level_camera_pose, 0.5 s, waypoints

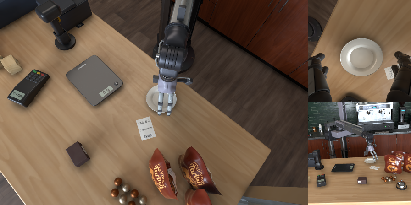R 68 701 342, 0 100 0, -6 0 -100, 126, tips 18 -88 138, 18 88 138, -18 88 138, -18 -88 138. Camera 746, 3 92 40, 100 -3 0
R517675336500600500494500400126t500500500i500500500m500500500r500500500

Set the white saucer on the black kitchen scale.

R514675335500600500487500401126t500501500i500500501m500500501r500500501
